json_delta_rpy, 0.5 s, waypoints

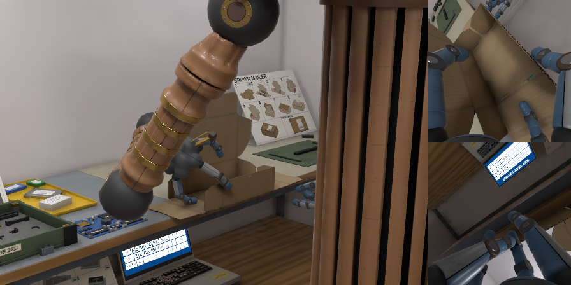R 668 -441 744, 94 24 -26, 21 20 96, 0, tips 0 27 161, 32 5 189, -1 37 190, -32 3 190. L 684 -61 873, 21 -73 -65, -97 -25 -4, 152, tips 0 87 179, 85 0 179, 0 -85 179, -74 0 178. Base. Camera -886 924 1412, 82 -53 -23, -54 -84 1

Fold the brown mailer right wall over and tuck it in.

{"right": {"position": {"x": 17.7, "y": 6.3, "z": 60.8}, "rotation": {"roll": -2.2, "pitch": -1.1, "yaw": 0.2}, "thumb": {"thumb_x": 0.0, "thumb_y": 1.5, "thumb_z": -1.3}, "index": {"index_x": -0.3, "index_y": -0.5, "index_z": 0.1}, "middle": {"middle_x": -0.4, "middle_y": -5.6, "middle_z": -1.2}}, "left": {"position": {"x": -2.0, "y": -1.0, "z": -13.5}, "rotation": {"roll": -0.8, "pitch": 0.5, "yaw": -0.1}, "grip": 0.70, "thumb": {"thumb_x": 0.0, "thumb_y": -2.2, "thumb_z": 0.2}, "index": {"index_x": -0.4, "index_y": 0.0, "index_z": 0.0}, "middle": {"middle_x": 0.0, "middle_y": 2.8, "middle_z": 0.2}, "ring": {"ring_x": -56.0, "ring_y": 4.3, "ring_z": -14.9}}, "base": {"forward": -0.1, "left": 0.0, "turn_left": 0.0}}
